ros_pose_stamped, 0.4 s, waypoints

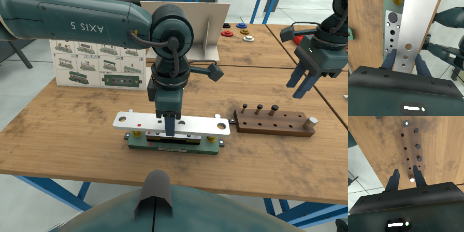R 431 -368 1042, 0 0 -100, 98 -18 0, 36. L 364 -23 1016, 0 1 -100, -98 18 0, 50. Base. Head -5 48. Camera 108 -7 1321, 67 -6 -74, -9 -100 0
right_pose: {position: {x: 0.4310, y: -0.3685, z: 1.0419}, orientation: {x: -0.768, y: -0.641, z: -0.001, w: 0.001}}
right_gripper: {position: 0.0363}
left_pose: {position: {x: 0.3642, y: -0.0232, z: 1.0155}, orientation: {x: -0.642, y: 0.767, z: 0.003, w: 0.000}}
left_gripper: {position: 0.0498}
base: {forward: 0.0000, left: 0.0000, turn_left: 0.000}
head: {pan: -0.087, tilt: 0.837}

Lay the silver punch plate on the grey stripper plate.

right_pose: {position: {x: 0.4309, y: -0.3674, z: 1.0416}, orientation: {x: -0.772, y: -0.635, z: -0.001, w: 0.000}}
left_pose: {position: {x: 0.4147, y: -0.0324, z: 1.0093}, orientation: {x: -0.645, y: 0.764, z: -0.001, w: 0.000}}
left_gripper: {position: 0.0399}
base: {forward: 0.0000, left: 0.0001, turn_left: -0.001}
